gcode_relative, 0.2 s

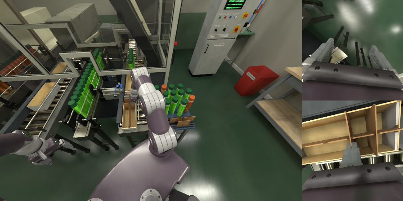R 513 -323 151, 17 21 -96, 78 -63 0, 2. L 411 213 309, 0 0 -100, 0 100 0, 94. Base. Head -45 52. Camera -4 -54 907, 43 -43 -79, -71 -71 0

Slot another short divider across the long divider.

T1 G91 G1 X0.0 Y0.2 Z-0.2 A0.1 B0.1 C0.0 S21.2
